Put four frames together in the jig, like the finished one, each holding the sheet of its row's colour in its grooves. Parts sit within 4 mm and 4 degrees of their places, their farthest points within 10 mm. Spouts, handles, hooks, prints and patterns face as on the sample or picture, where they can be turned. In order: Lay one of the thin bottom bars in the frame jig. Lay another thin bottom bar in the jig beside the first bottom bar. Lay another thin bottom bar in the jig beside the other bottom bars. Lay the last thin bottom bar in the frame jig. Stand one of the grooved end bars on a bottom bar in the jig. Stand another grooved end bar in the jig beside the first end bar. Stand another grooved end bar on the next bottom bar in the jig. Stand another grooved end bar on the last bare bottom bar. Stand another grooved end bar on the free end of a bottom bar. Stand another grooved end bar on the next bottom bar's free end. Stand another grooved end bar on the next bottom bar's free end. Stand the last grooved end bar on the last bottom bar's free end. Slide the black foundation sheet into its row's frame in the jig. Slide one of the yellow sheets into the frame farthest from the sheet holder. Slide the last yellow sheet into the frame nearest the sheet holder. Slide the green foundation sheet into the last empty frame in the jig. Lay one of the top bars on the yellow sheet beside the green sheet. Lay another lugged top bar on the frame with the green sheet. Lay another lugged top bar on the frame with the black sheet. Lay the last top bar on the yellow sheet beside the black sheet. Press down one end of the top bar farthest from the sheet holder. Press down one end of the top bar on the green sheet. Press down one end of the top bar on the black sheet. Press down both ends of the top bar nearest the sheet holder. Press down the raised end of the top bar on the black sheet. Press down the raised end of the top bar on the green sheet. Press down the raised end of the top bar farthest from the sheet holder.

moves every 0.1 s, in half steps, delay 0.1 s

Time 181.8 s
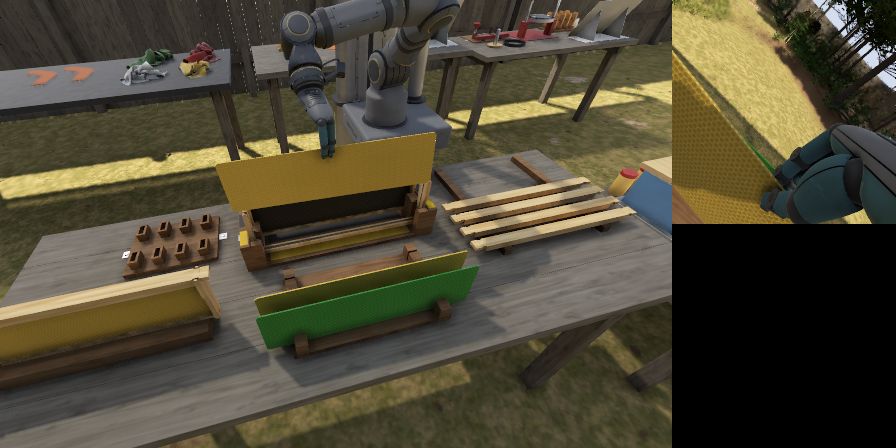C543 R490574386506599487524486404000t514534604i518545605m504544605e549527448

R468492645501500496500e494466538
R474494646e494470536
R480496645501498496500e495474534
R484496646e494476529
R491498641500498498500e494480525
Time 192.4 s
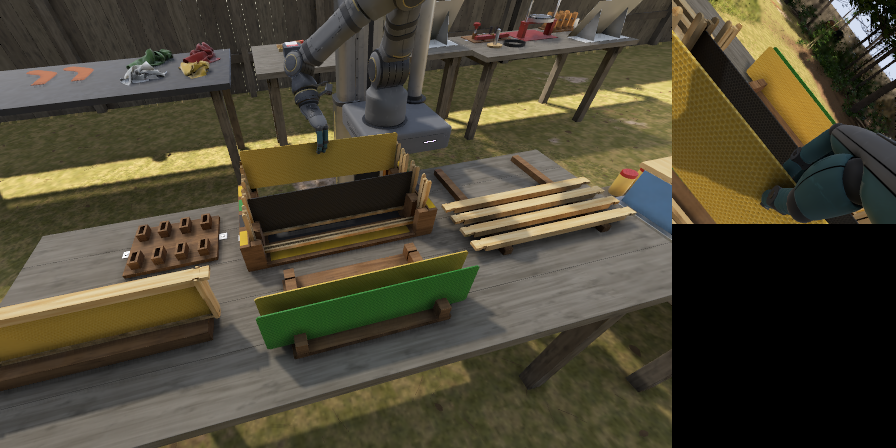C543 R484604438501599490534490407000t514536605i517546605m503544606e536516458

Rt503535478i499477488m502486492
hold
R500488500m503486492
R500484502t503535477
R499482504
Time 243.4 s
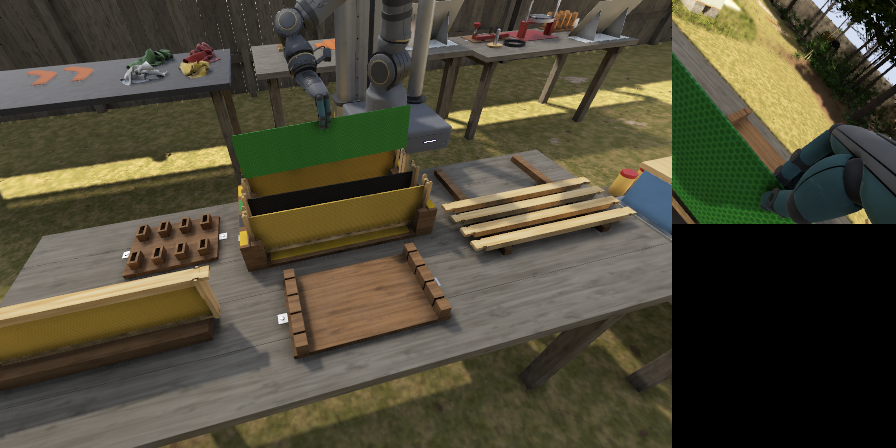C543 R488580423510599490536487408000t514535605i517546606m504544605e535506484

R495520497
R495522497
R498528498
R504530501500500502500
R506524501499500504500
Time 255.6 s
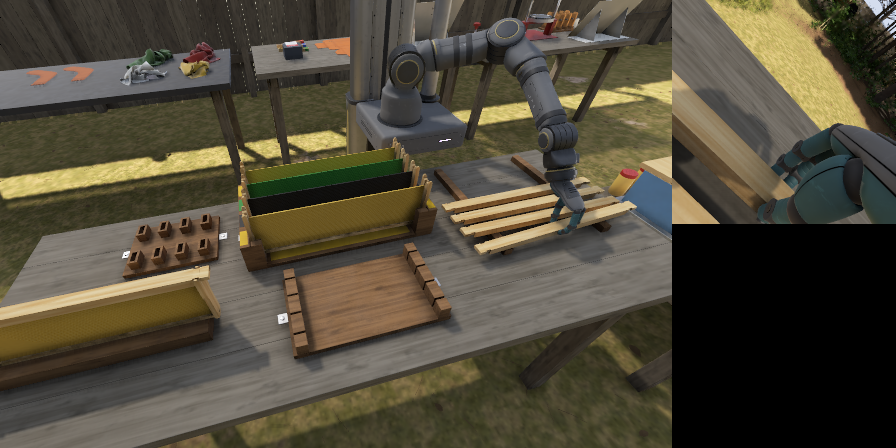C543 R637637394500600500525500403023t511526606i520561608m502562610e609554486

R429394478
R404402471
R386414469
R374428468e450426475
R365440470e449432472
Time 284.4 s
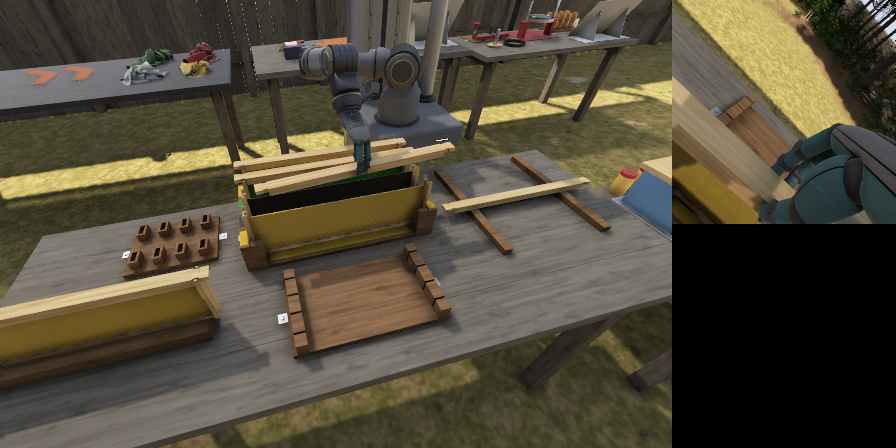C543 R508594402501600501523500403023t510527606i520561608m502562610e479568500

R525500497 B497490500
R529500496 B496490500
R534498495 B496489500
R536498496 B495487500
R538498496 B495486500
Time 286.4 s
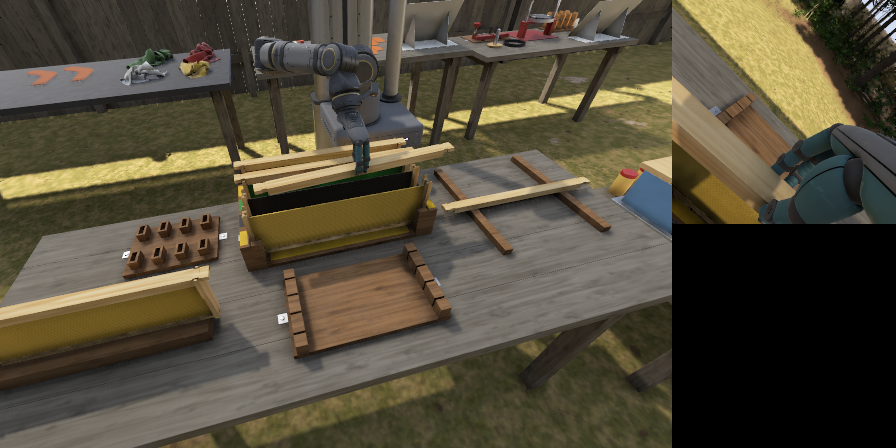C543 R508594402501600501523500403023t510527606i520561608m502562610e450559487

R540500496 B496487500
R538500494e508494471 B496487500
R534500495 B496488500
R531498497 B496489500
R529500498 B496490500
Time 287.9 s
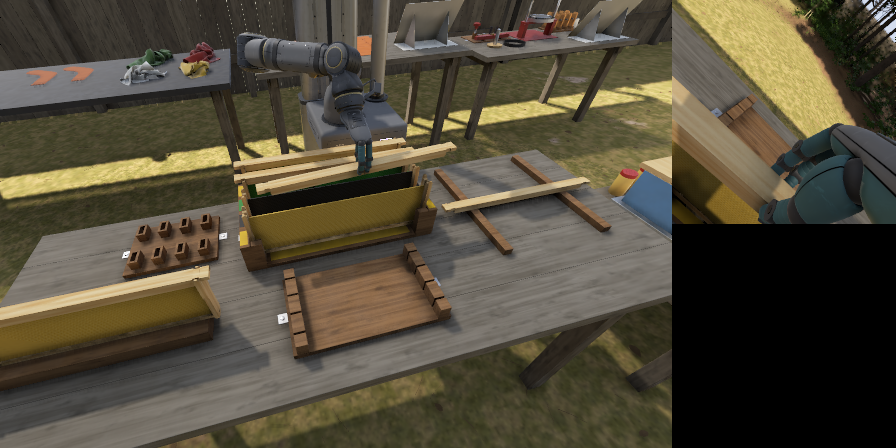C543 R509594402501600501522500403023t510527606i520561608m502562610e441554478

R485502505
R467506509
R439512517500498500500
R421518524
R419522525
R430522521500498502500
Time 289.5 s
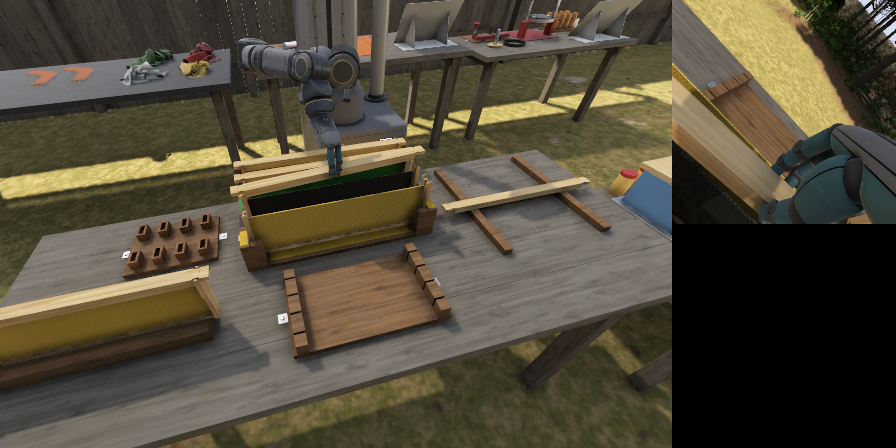C543 R493599408501600499523499403023t510527606i520561608m502562610e436561494

R501516504494510501500
R502522502
R502530500
R500534500500502500500
R500528498
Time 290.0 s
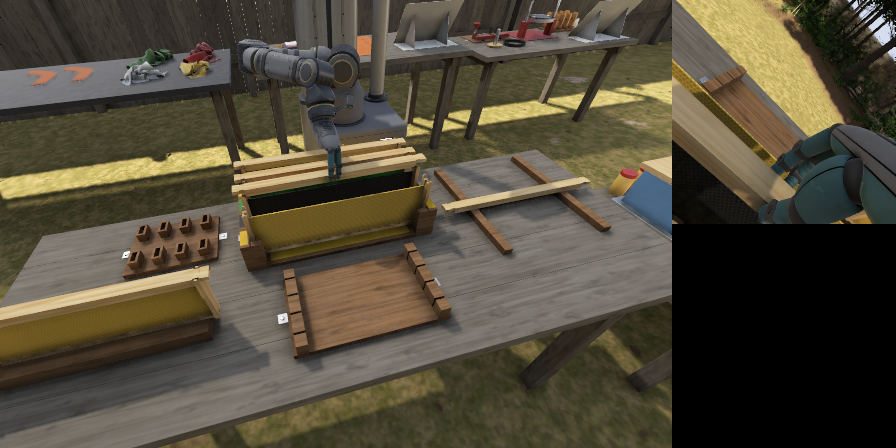C543 R493603409500600496518496402023t510527606i520561608m502562610e436562496

R500518498
hold
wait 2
Rt500505499i500496500m500494499
Rt500502500i500499500m500498500
Rt500499500i500501500m500501500
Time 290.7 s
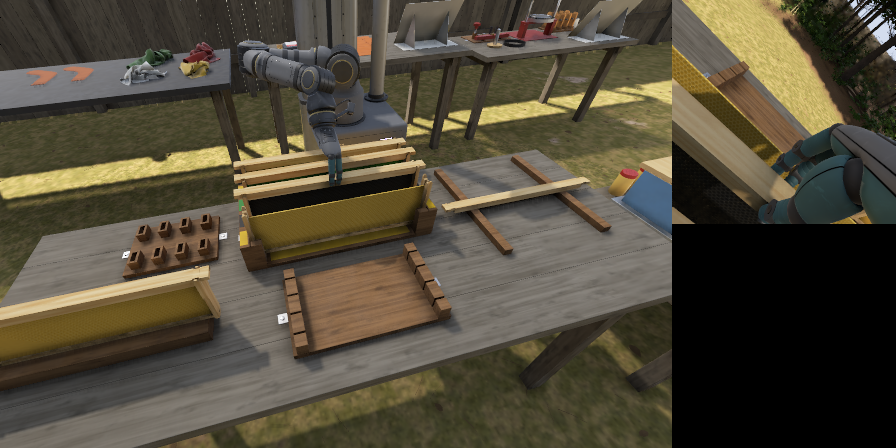C543 R493606408500600496517496402023t510526606i521561608m502562610e436563496

R498500500t500499500i500502500m500502500
R498482500t500499499i500502499m500502499
R502458498t500498499i500503499m500503499
R512428492t501494499i499504499m500503499e506476483
R530410484t502491499i498505499m501503498
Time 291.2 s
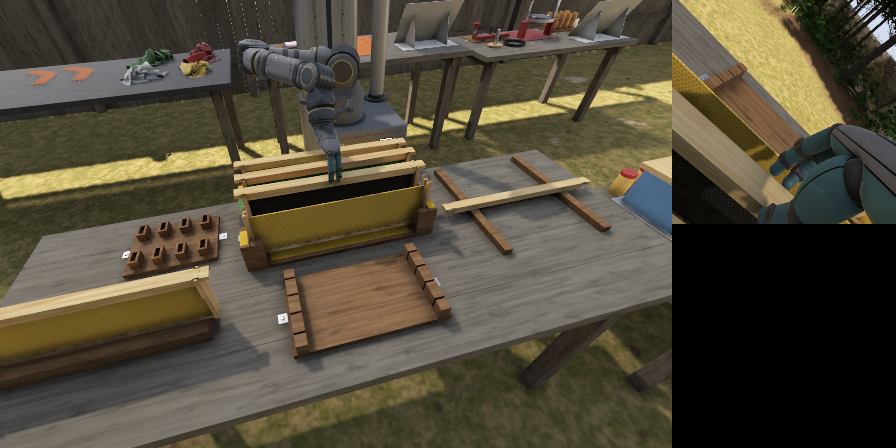C543 R493603408500600496517496402028t510524606i521564607m502565609e436562496

R562414471502498500500t502491499i498503499m501502497
R595434460t502495499i498499499m501498497
R621462453i499497499
R633486454500498500500m500497499e560456376
R639506457i500498500
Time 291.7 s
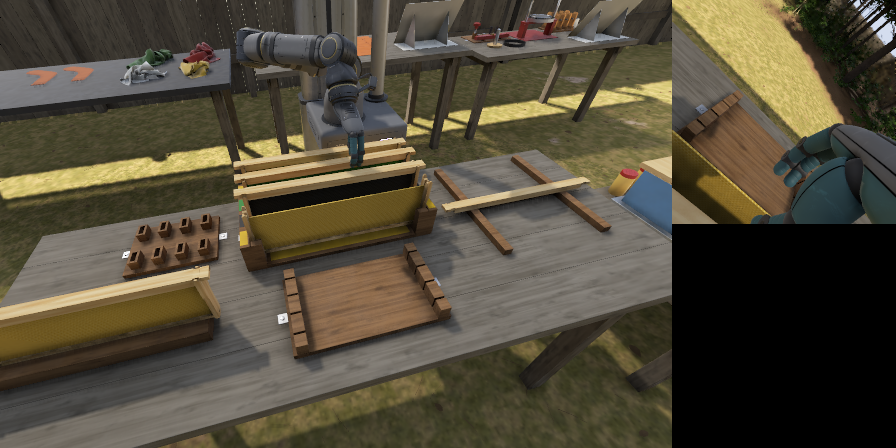C543 R508589402500600497518497402037t512515604i518565605m503565606e440553482

R639520463500496500500
R640530469i500499500
R639536475e592488399
R639540482e596498407
R639544490500498498500
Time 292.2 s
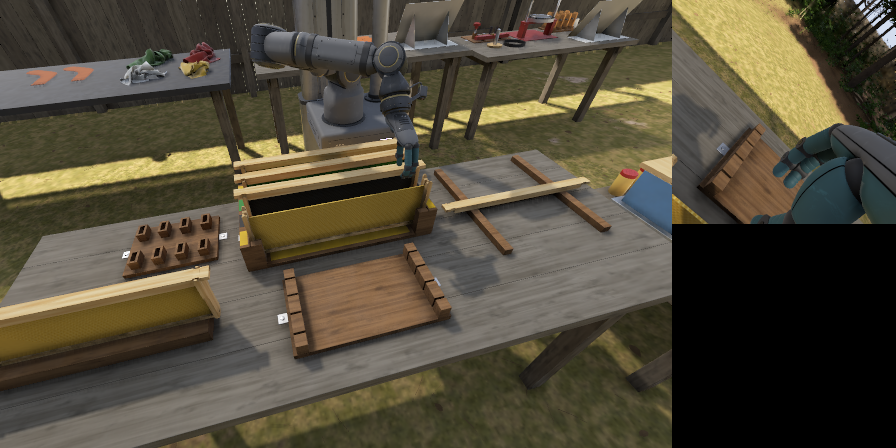C543 R535594395499600498519498402036t512515604i518563605m503564605e456546459

R640546498
R638546506e609512434
R636546514500498500500e613518441
R635548520e618522450
R635548528500496500500e617524460
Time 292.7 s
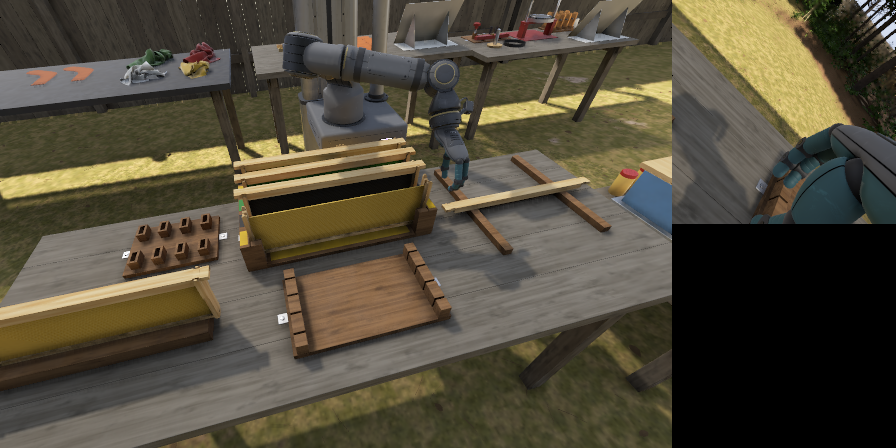C543 R563603395500600499520499402036t512515604i518563605m503564605e477548444

R633548536e617526471
R632548543e617530479
R628548549500498498500e620532487
R625548556500498498500e617532497
R621548564e615534507
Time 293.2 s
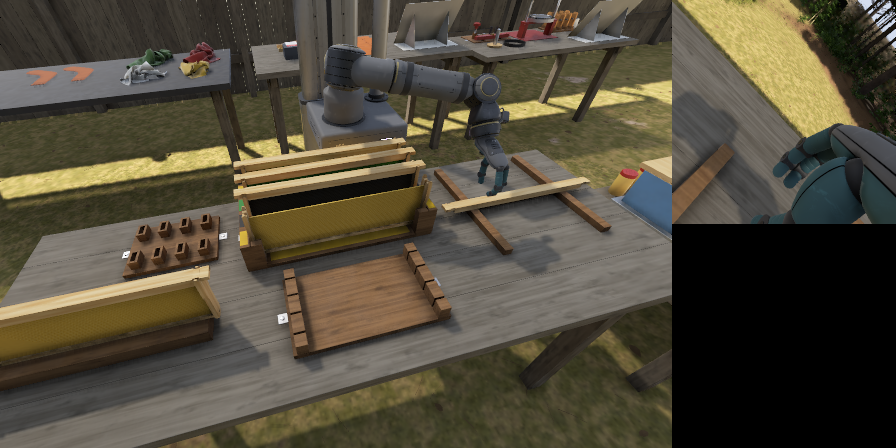C543 R589613403500600499522499402036t512515604i518563605m503564605e501553438

R618548569500498498500e615536515
R615548573e611536525
R610550578500498500500e612540533
R607552581500496500500
R599554581
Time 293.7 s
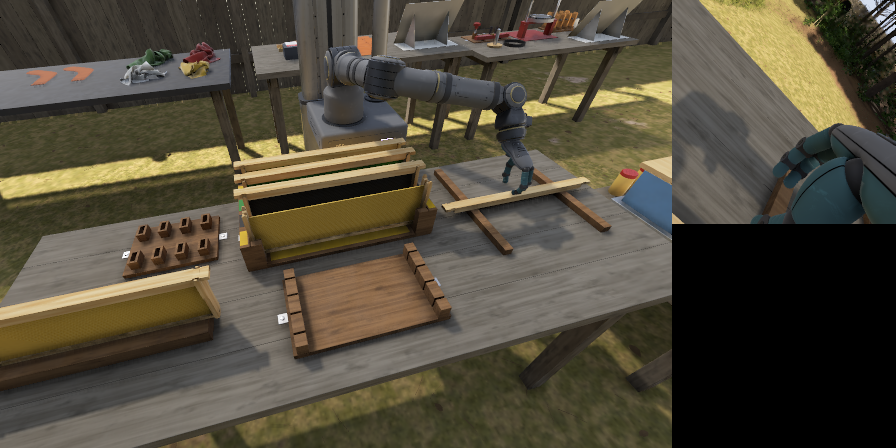C543 R613623417500600500523500403036t512515604i518563605m503564605e524560441

R589554579
R568552564500498498500
R547544545
R525530524
R510516510
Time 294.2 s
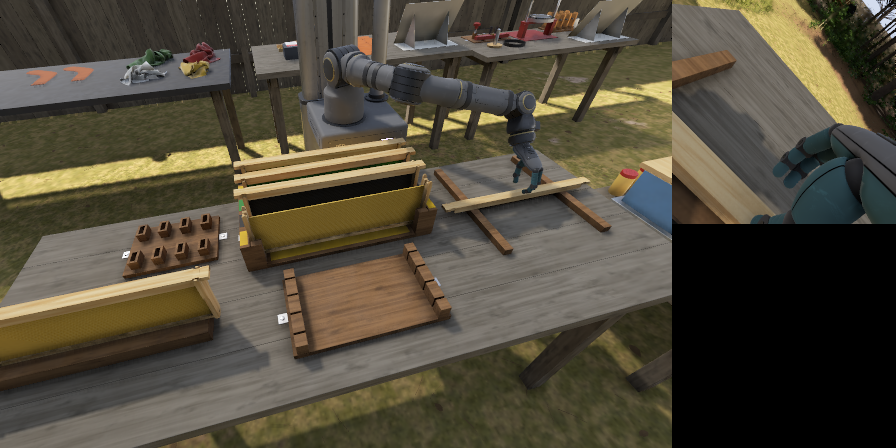C543 R628633430500600500524500403036t512515604i518563605m503564605e541568450

hold
hold
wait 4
R498496500
hold
hold
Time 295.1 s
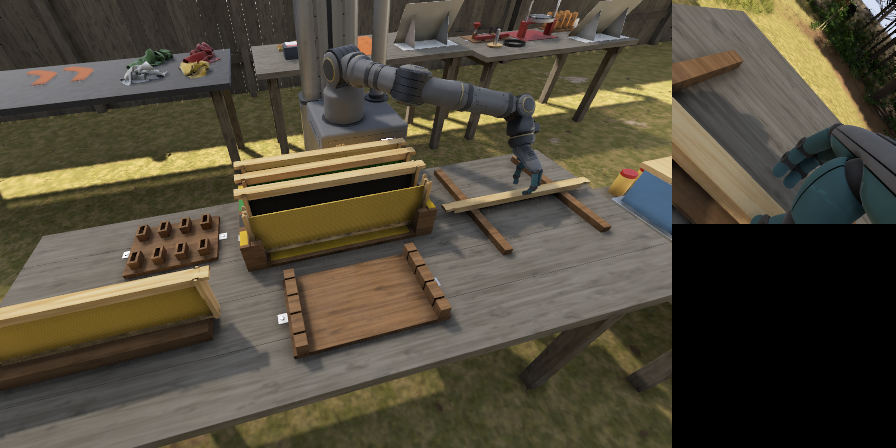C543 R629635431500600500525500403036t512515604i518563605m503564605e543569451

hold
R498510500
R498522500
R498532502
R498534502
R498526502
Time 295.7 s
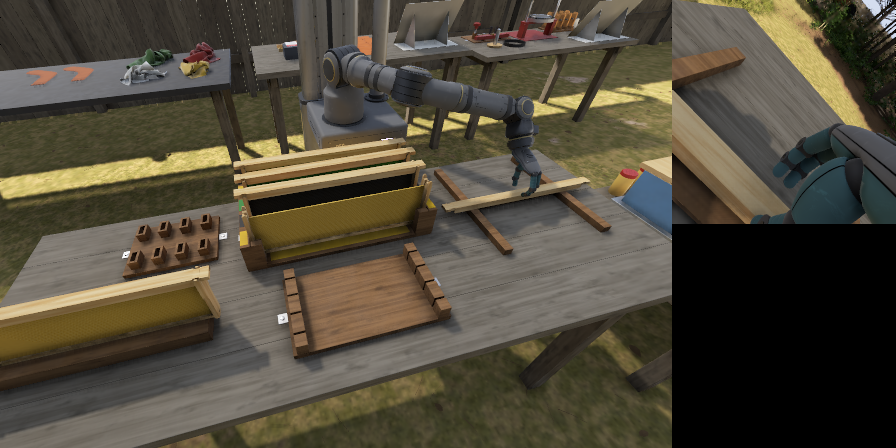C543 R629637431500600500525500403036t512515604i518563605m503564605e543570451

R498514500
hold
hold
hold
Rt501508500i500496500m500496501
Rt500506501i501496501
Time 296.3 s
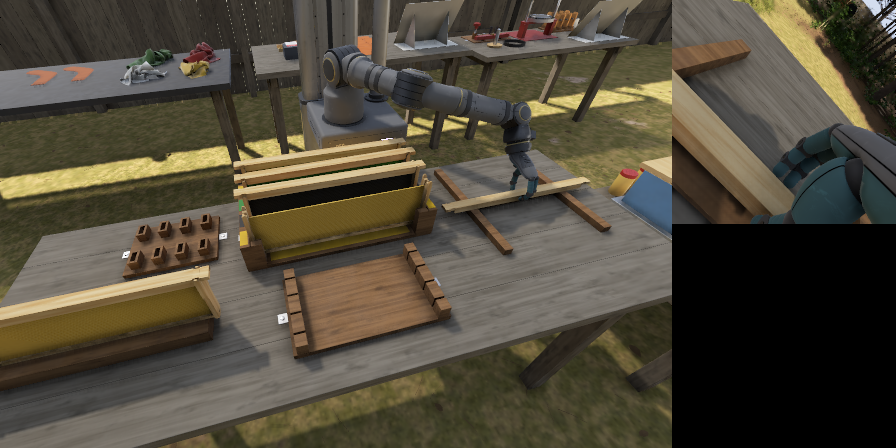C543 R629640431500600500525500403036t512515604i518563605m503564605e544572451

Rt500506501i501496501m500496501
Rt500507501i501496501m500496501
Rt500508500i500496500m500496501
Rt500510499i500496500m500496501
Rt500514497
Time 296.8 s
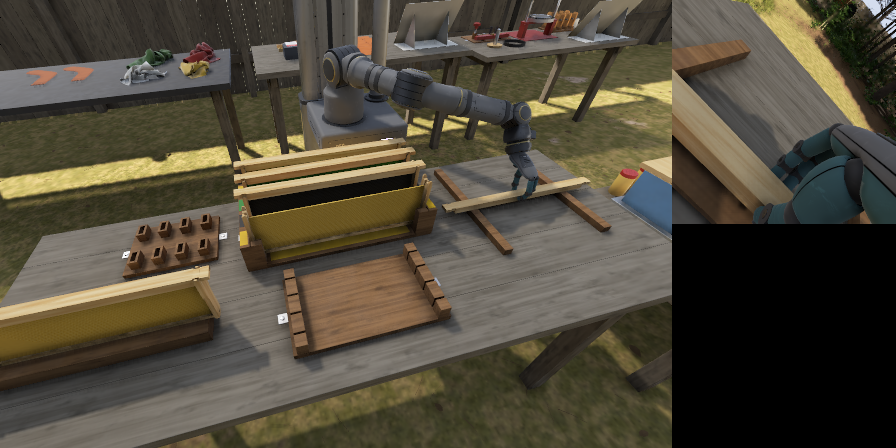C543 R629640431500600500525500403024t513523606i519559607m503559608e544572451

Rt499514497i499496500m499496500
Rm499495500
Rt498514497
hold
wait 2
R498484500502500500500
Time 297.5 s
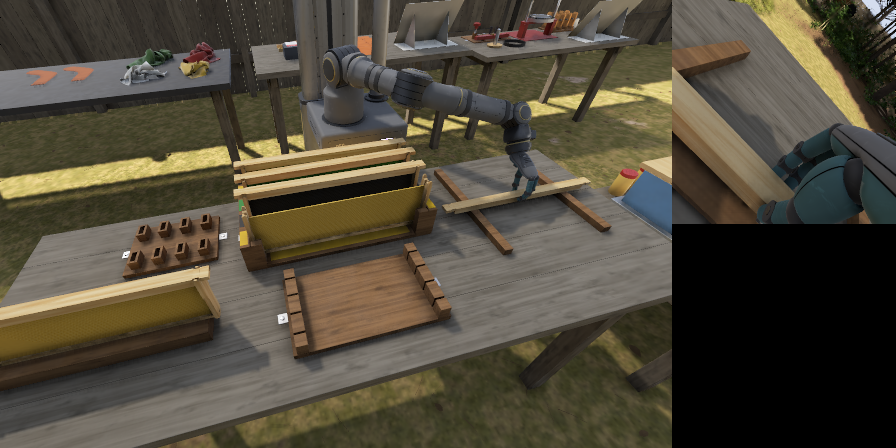C543 R629640431500600499525499403023t511525606i518560607m502560609e544571451

R498466498
R497436497e490474492
R494408499e488460491
R486382497e476446487
R477366493e469440483
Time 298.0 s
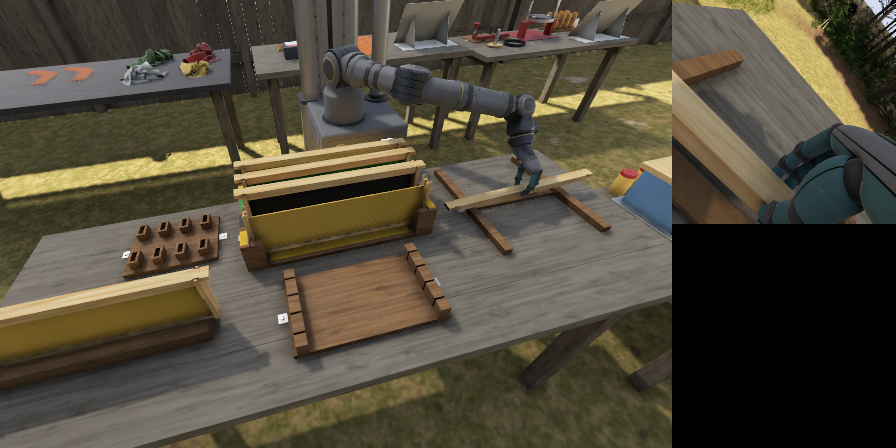C543 R628633431500600500524500403023t510526606i518561607m502561610e542568450

R461362489
R444366484
R423380477
R404396473
R383422466e387454465
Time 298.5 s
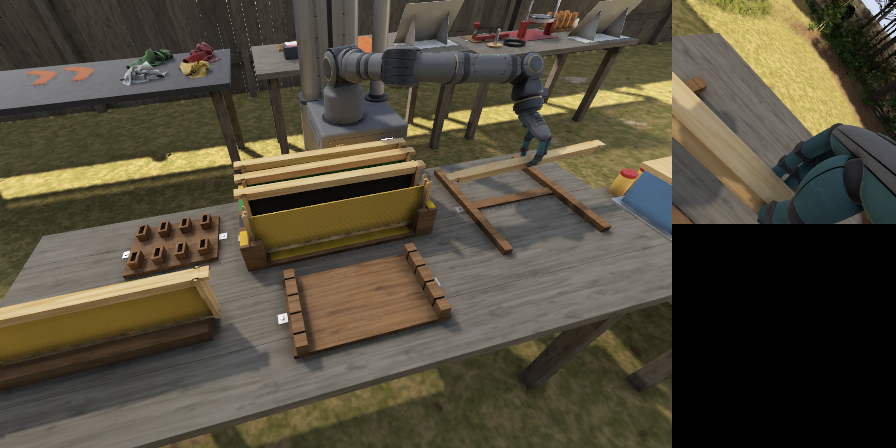C543 R621607428500600500525500403023t510526606i518561607m502561610e533555446

R369446463
R362470459
R358484458
R356492458e356490493
R354496457e356498503
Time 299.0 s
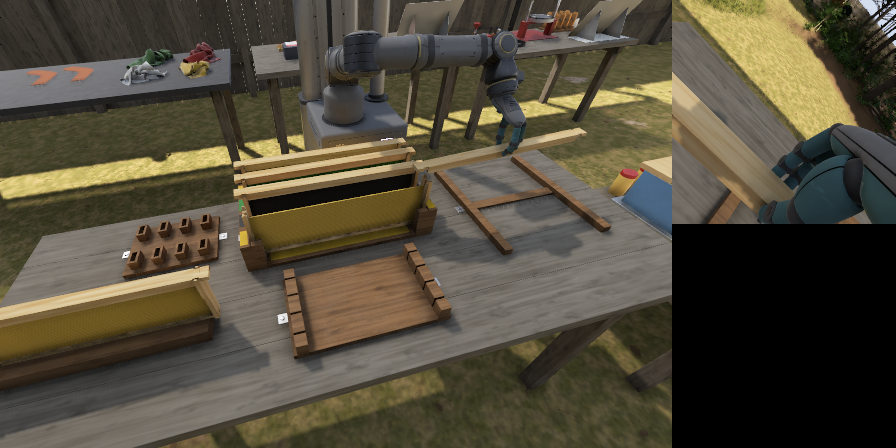C543 R596596421500600500525500403023t510526606i518561607m502561610e508547440

R354498457e353504515
R356498458e359508526
R356498458e363512537
R356496458e366516548
R356496458e373520558
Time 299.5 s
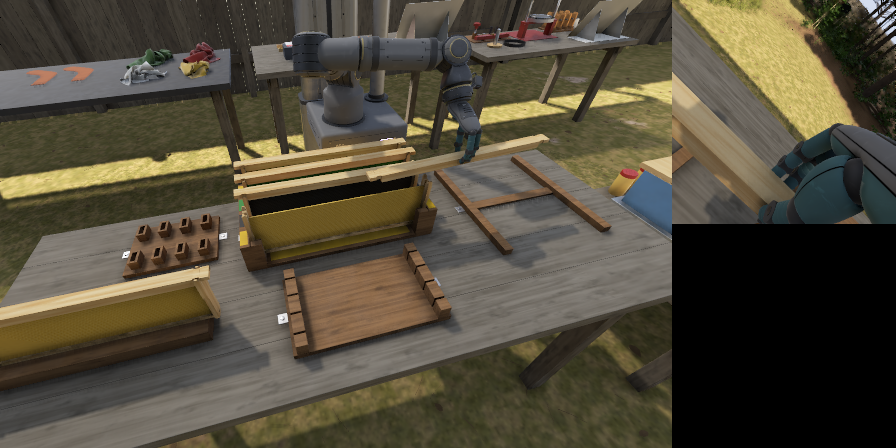C543 R568596413501600500525500403023t510526606i518561607m502561610e480548443

R356496458e379524567
R358496458e389526574
R358496458e401530578
R358496458e411534581
R358496458
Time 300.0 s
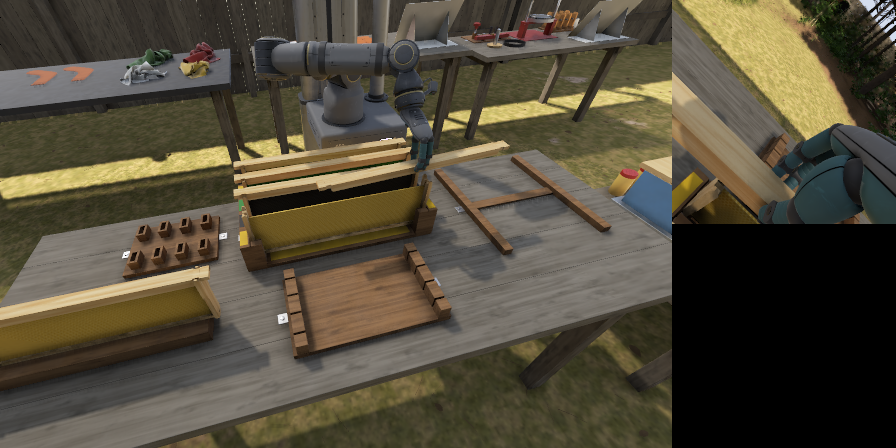C543 R540595405501600500525500403023t510526606i518561607m502561610e456553456

R356498458
R358500458e444534576
R362504459e454534570
R371508461e465536558
R396516469
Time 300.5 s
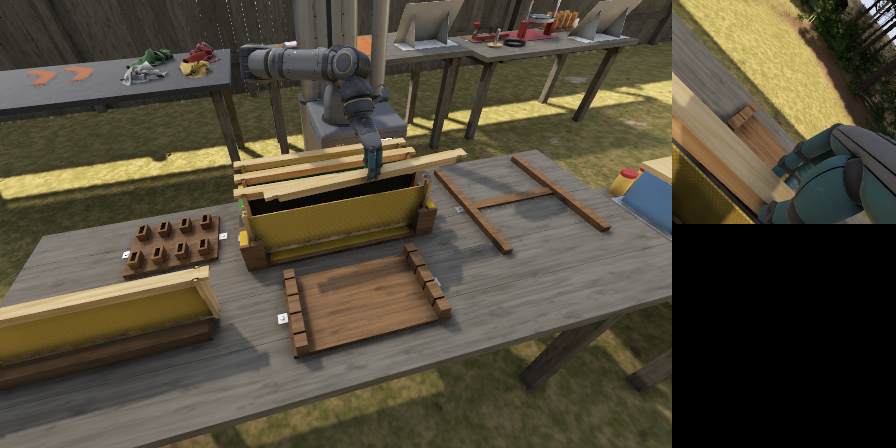C543 R512595397501600500525500403023t510526606i518561607m502561610e443559471

R425520477
R456518486
hold
hold
hold
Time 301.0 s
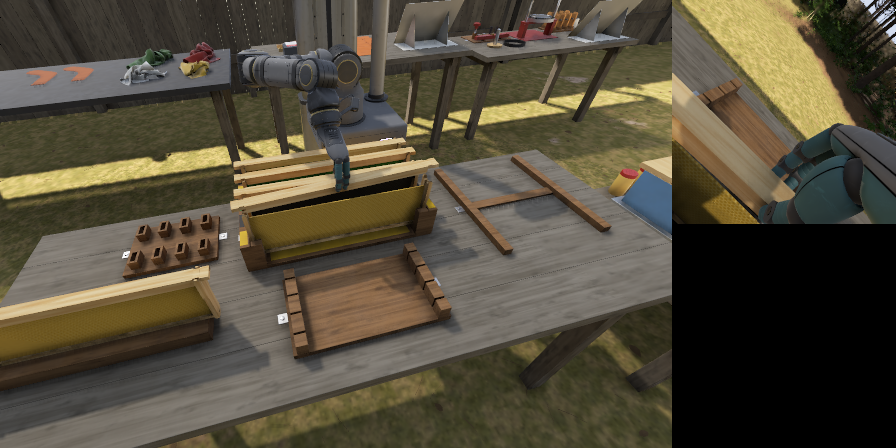C543 R497598392500600500525500403023t510526606i518561607m502561610e440564478

hold
hold
hold
R502500500
R504500501
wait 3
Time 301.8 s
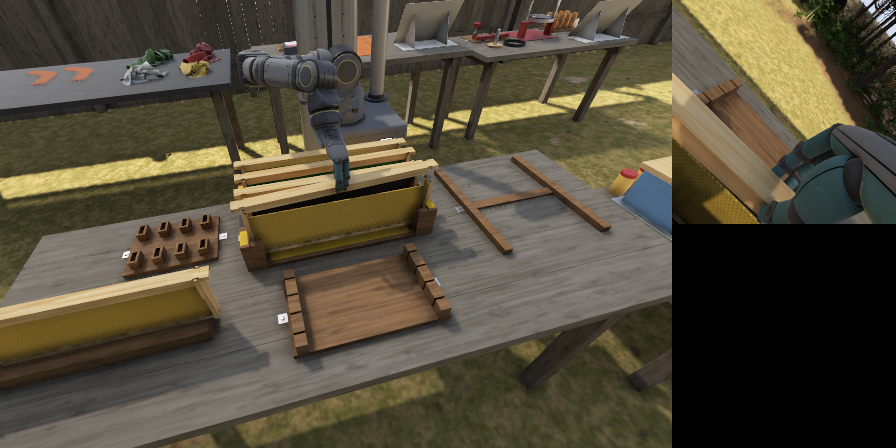C543 R497598392500600500525500403023t510526606i518561607m502561610e440564478

hold
R502508500494504501500
R504516501488508499500
R503524503488508499500
R502530502
R502534500
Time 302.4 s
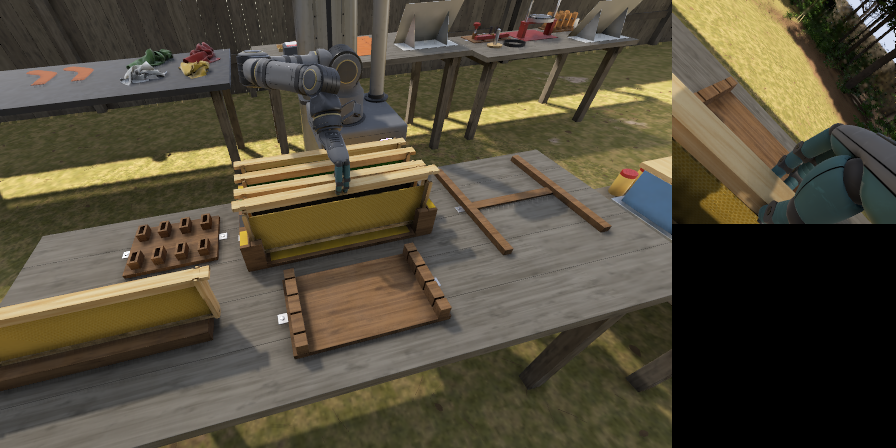C543 R497601392500600495521495402023t510526606i518561607m502561610e439564479

R500532500
R500524500
R500512500
hold
hold
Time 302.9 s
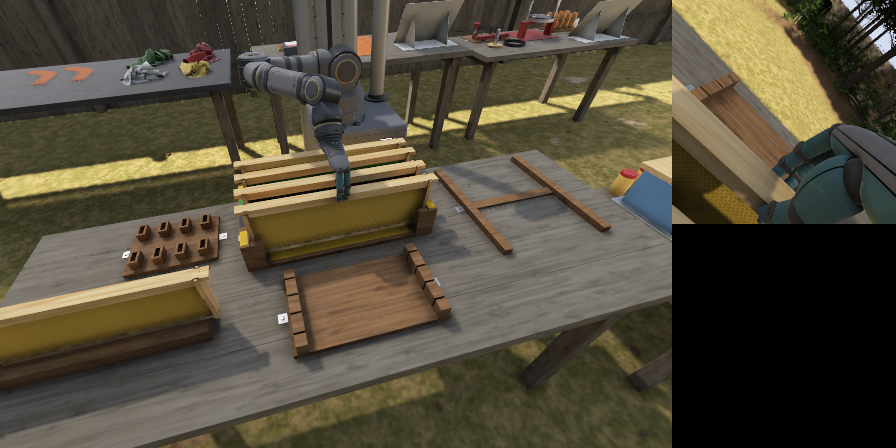C543 R498606393500600494521494402023t510526606i518561607m502561610e439566480

R500504498502502498500
R500504498503502497500
R498506498
R495506497
R495508497
hold
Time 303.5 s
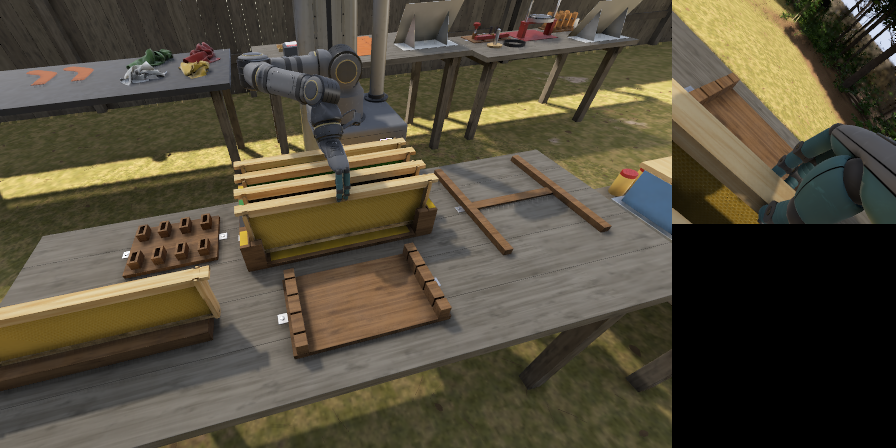C543 R497606393502600495520494402023t510526606i518560607m502561610e439566480

R497508497
R500508498
hold
R500506500502500500500
hold
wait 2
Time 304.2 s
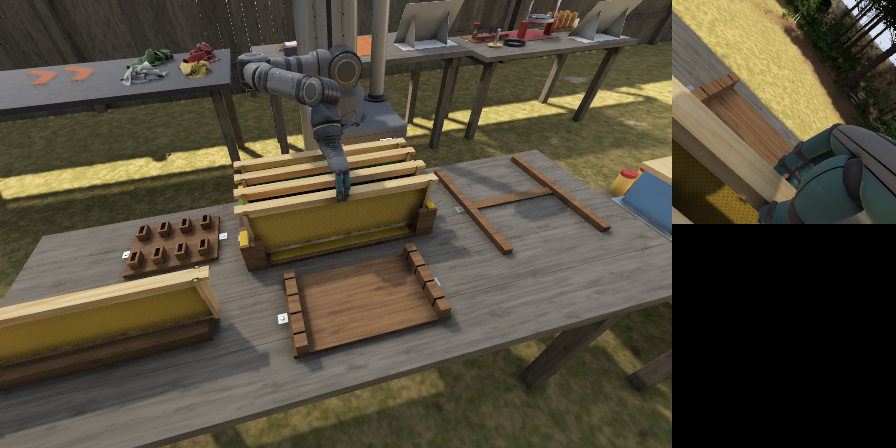C543 R497606392502600495520495402022t509526606i519560607m502561610e439566480

R500498498e501508496
R500490498e500500498
R500482498e500498498
R500478500
R500480500
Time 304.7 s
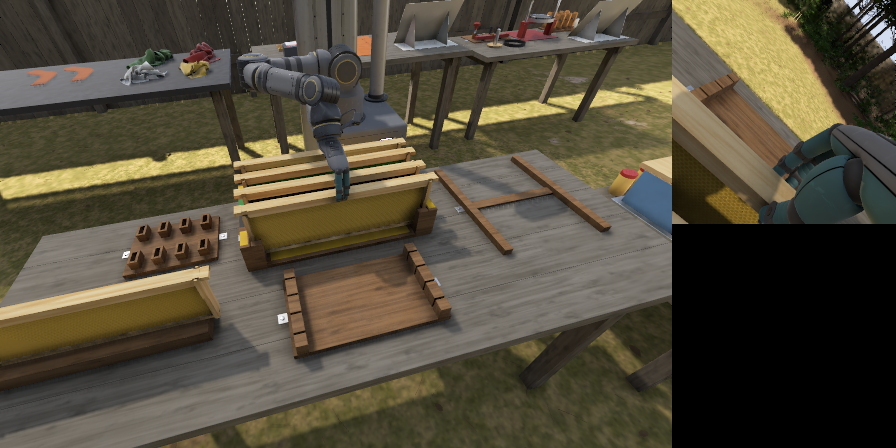C543 R497605392502600495520495402023t509526606i518561607m501561610e439567480

hold
hold
hold
hold
R498500498503500495500
R498504498505500489500
